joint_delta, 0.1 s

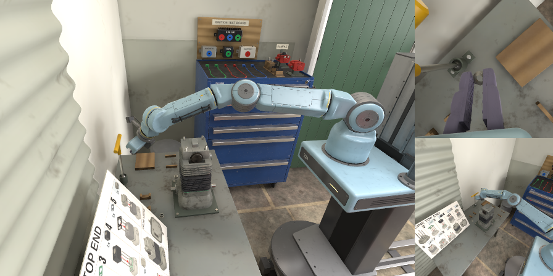R joints 23 84 42 36 121 -50 62, 854 -204 132, 49 -29 -82, -52 -86 0, 12. Torso joints 548. Camera 746 663 691, -18 -84 -51, -98 18 5

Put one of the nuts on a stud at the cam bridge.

R498507500494498502499488 T520
